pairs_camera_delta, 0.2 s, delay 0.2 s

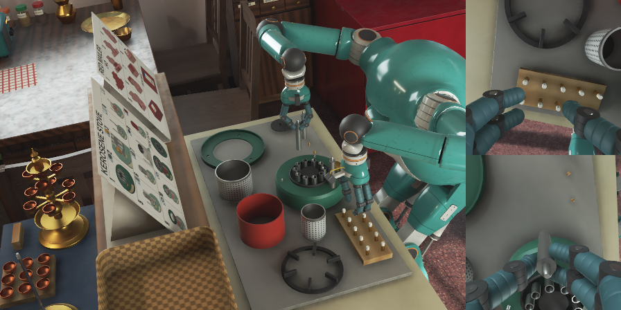R 206 -97 1884, 11 79 60, 99 -14 0, 8, tips 0 -13 146, 12 13 147, -12 11 146. L 315 125 1528, 11 79 60, -39 -52 76, 35, tips 0 27 145, 12 -26 146, -12 -26 147. Base. Camera 1245, -11 -79 -60

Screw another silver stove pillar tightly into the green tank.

R: position x=-42 y=+50 z=-84 rotation rx=-4.0 ry=-27.9 rz=-20.2 grip=-8 thumb thumb_x=+0 thumb_y=+9 thumb_z=-3 index index_x=+0 index_y=-8 index_z=-3 middle middle_x=+0 middle_y=-5 middle_z=-2 | L: position x=+0 y=+0 z=+0 rotation rx=+0.1 ry=+0.0 rz=+0.0 grip=-1 thumb thumb_x=+0 thumb_y=+0 thumb_z=+0 index index_x=+0 index_y=+0 index_z=+0 middle middle_x=+0 middle_y=+0 middle_z=+0 | base forward=+0 left=+0 turn_left=+0.0
